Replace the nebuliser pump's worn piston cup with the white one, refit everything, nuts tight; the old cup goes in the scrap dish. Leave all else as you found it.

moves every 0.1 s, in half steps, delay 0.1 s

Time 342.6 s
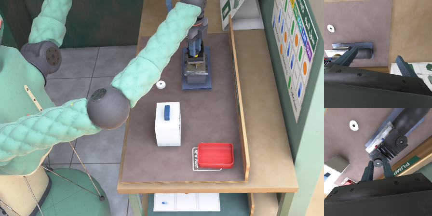C547 R509737540500600500552500586026e441694433 L492725607500600500531500595110e385686674

R497496500500402500500
R497496500500402500500
R497496500500398500500e507524517
R497496500500398500500
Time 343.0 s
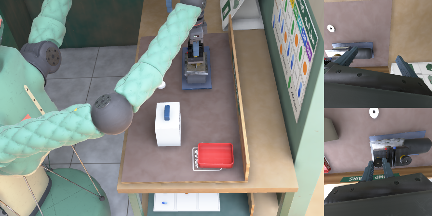C547 R509737540500600500483500598026e443699433 L492725607500600500531500595110e385686674

R497496500500404500500
R497496500500440500500
R497496500500474500500
hold
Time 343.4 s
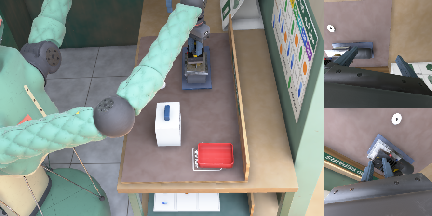C547 R509737540500600500429500570026e444702433 L492725607500600500531500595110e385687674

hold
R497496500500502500511
hold
hold
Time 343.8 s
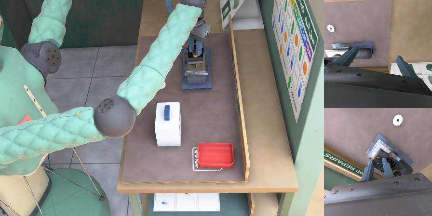C547 R509737540500600500427500569026e444702433 L492725607500600500531500595110e385687674

hold
R496498498500508500500
R496498498500546500500
R496496498500586500500
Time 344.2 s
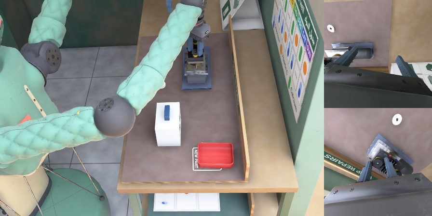C547 R509737541500600500431500572037e444702433 L492725607500600500531500595110e385687674

R496494498500610500500
R497496500500612500500e494482516
R497498500500614500500
R497496500500614500500
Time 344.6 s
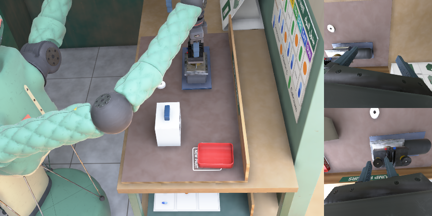C547 R509737541500600500500500600037e443698433 L492725607500600500531500595110e385686674

R498496497502616499500
R498496497502616499500
R498496497500614500500
R497496500500614500500e492478526
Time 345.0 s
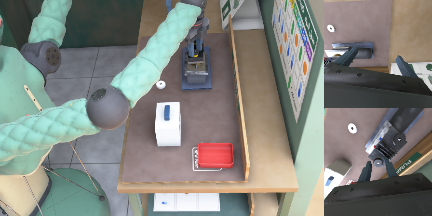C547 R509737540500600500574500567037e441693433 L492725607500600500531500595110e385686674

R497496500500612500500
R497496500500614500500
R496496498500614500500
R496496498499612498500
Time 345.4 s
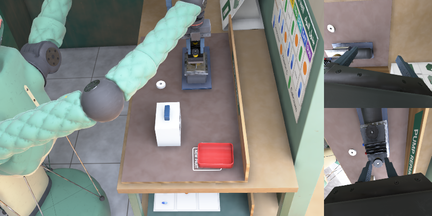C547 R509737541500600500600500492037e438686435 L492725607500600500531500595110e385687674

R496496498499614498500
R496496498500614500500e488474528
R497496500502614499500
R497496500502612499500
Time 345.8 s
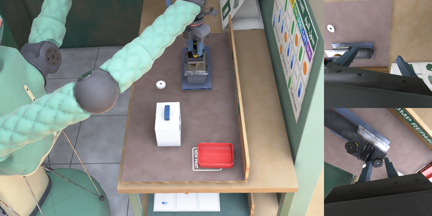C547 R509737540500600500563500422037e435680436 L492725607500600500531500595110e385686674

R496498498500614500500
R498496497500616500500
R498496497500616500500e485474538
R497496500500614500500
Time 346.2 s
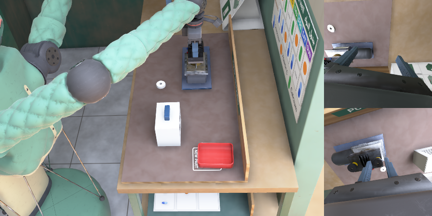C547 R509737540500600500485500401037e431672439 L492725607500600500531500595110e385686674

R497494500500614500500
R497496500500612500500
R496496498500614500500
R496496498500614500500
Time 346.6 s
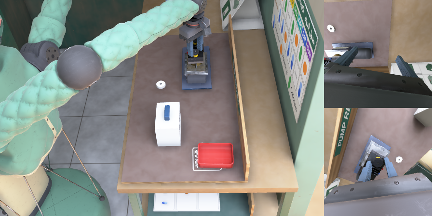C547 R509737541500600500418500443037e426664445 L492725607500600500531500595110e385686674

R496496498500614500500e477476554
R496496498500608500500
R497496500499568498500
R499496498500528500500
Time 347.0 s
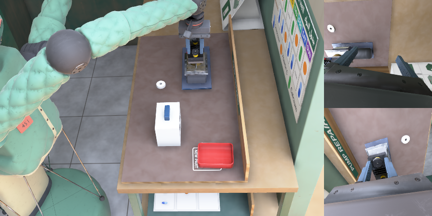C547 R509737540500600500401500516037e420656452 L491725607500600500531500595110e385686674

R499498498
R498498497500500500463
hold
hold
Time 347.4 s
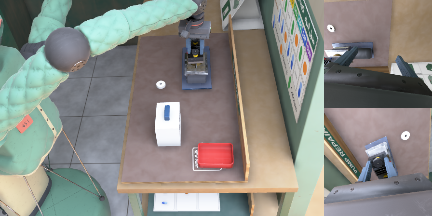C547 R509737540500600500402500522033e419656453 L492725607500600500531500595110e385686674

hold
R496494498500492500500
R496494498500454500500
R496494498500412500500
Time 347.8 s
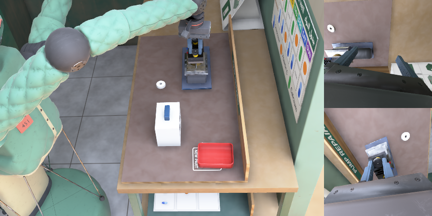C547 R509737540500600500401500516026e419656453 L492725607500600500531500595110e385686674

R496494498500390500500
R496494498501382502500
R494494499501382502500
R494494499501384502500
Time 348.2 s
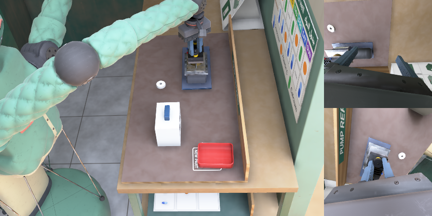C547 R509737540500600499418500443026e425662446 L492725607500600500531500595110e385686674

R494494499501384502500e535554490
R494494499501384502500
R496494498501384502500
R496494498501384502500
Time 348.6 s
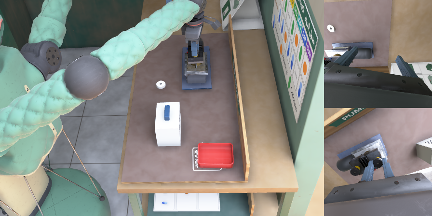C547 R509737540500600499487499401026e430670440 L492725607500600500531500595110e385686674

R496494498500386500500
R496494498500384500500e525548504
R496494498501386502500
R496494498501386502500
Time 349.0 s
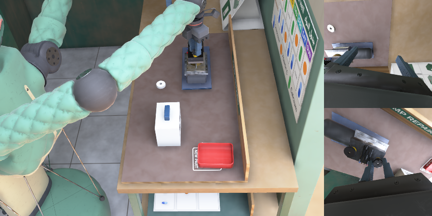C547 R509737540500600499565499424026e434678437 L492725607500600500531500595110e385686674

R496496498501384502500
R496496498501386502500
R496496498500384500500e519540513
R496496498500384500500
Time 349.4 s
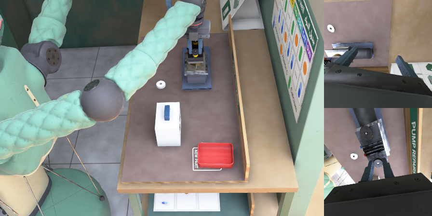C547 R509737540501600500600499496026e438686434 L492725607500600500531500595110e385686674

R496496498500386500500
R496496498500384500500
R496496498500384500500
R496496498500386500500
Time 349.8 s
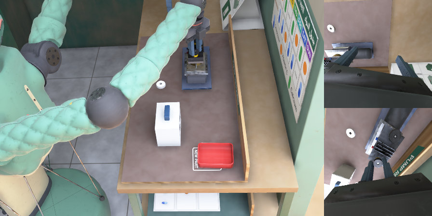C547 R509737540501600500570499571026e441692433 L492725607500600500531500595110e385686674

R496496498498386501500e511530519
R496496498498384501500
R496496498500384500500
R496496498500384500500
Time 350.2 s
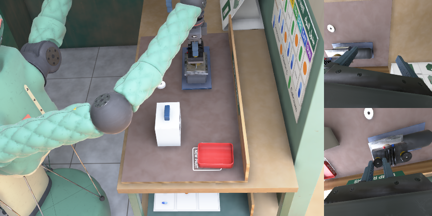C547 R509737540500600500496500600026e443697432 L492725607500600500531500595110e385686674

R496496498498384501500
R496496498500392500500
R497496500500432500500
hold
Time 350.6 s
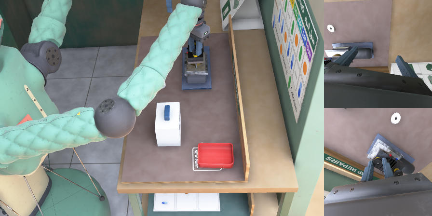C547 R509737540500600501427500568026e444702432 L492725607500600500531500595110e385686674

R496496498500496500500
hold
R496496498500500500511
hold
hold
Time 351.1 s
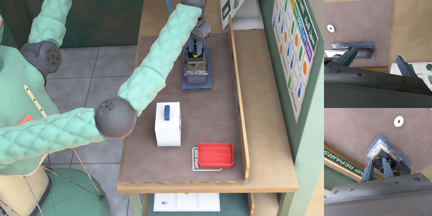C547 R509737540500600500424500564031e444703432 L492725607500600500531500595110e385686674

hold
R497496500500508500500
R497496500500546500500
R497496500500588500500e497490517
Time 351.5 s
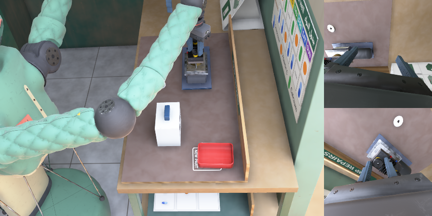C547 R509737540500600500427500568037e444703433 L492725607500600500531500595110e385686674

R497496500500610500500
R496496498500614500500
R496496498500616500500
R496498498500616500500e495480521
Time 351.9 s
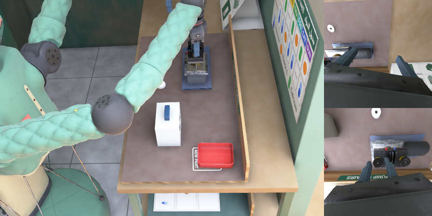C547 R509737540500600500496500600037e443699433 L492725607500600500531500595110e385686674

R497496500500616500500
R497494500500614500500
R496496498500616500500
R498498497500614500500
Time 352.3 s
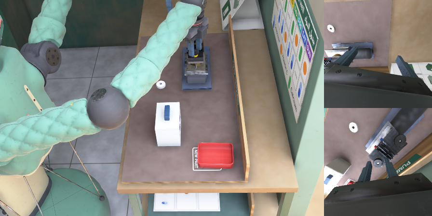C547 R509737540500600500570500571037e441693433 L492725607500600500531500595110e385686674

R498496497500616500500
R497496500499614498500e491480521
R496496501499616498500
R497498500500614500500
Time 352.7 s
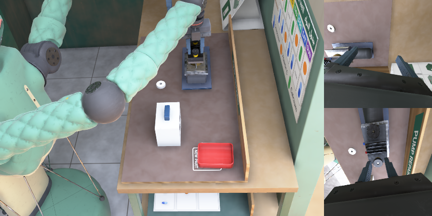C547 R509737540500600499600500495037e439687434 L492725607500600500531500595110e385686674

R498496497502614499500e490476524
R498496497502616499500
R496494498499618498500
R497496500500614500500
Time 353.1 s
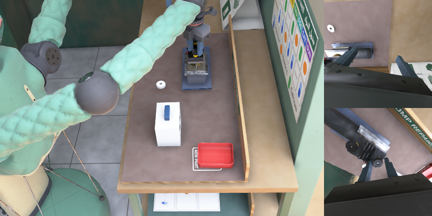C547 R509737540500600500564500423037e436680436 L492725607500600500531500595110e385686674

R497496500500614500500
R498496497500614500500e485474533
R496496498500616500500
R496496498500618500500
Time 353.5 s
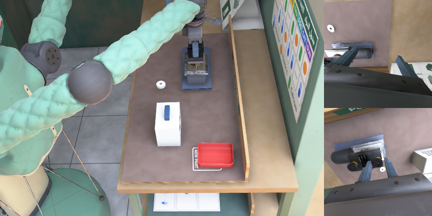C547 R509737540500600500488500401037e432673439 L492725607500600500531500595110e385686674

R497496500500616500500
R499496498500614500500
R497496500499614498500
R496498498499614498500e479476550
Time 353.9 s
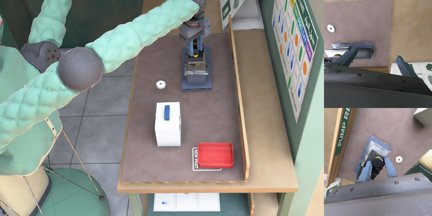C547 R509737540499600500418500443037e427665444 L492725607500600500531500595110e385686674

R496496498500614500500
R496496498500606500500
R498496497500568500500
hold
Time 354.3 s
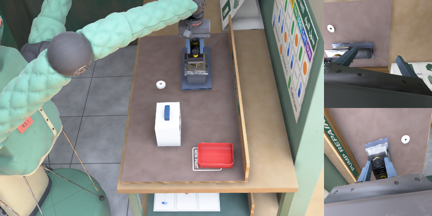C547 R509737540500600500401500517037e421658451 L491725607500600500531500595110e385686674

R498498497500504500500
R496498498500500500463
R497496500
hold
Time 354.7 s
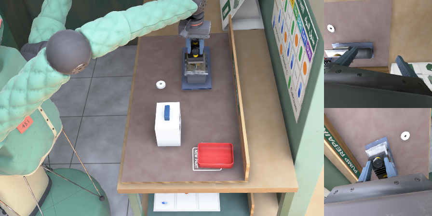C547 R509737540500600500402500522026e420657452 L492725607500600500531500595110e385686674

hold
R497496500500492500500
R497496500500454500500
R497496500500412500500
